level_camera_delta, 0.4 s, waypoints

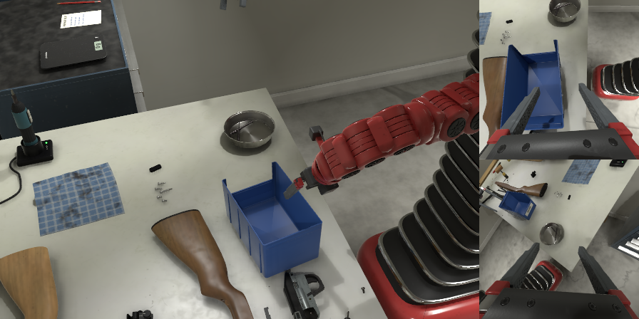R -63 825 1599, -14 77 -62, -65 40 65, 80. L 100 977 986, -25 84 49, 91 3 42, 80. Camera 2043, -4 67 75, 100 5 0

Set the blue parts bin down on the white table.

R500500499500500500500 L513453471508501503500
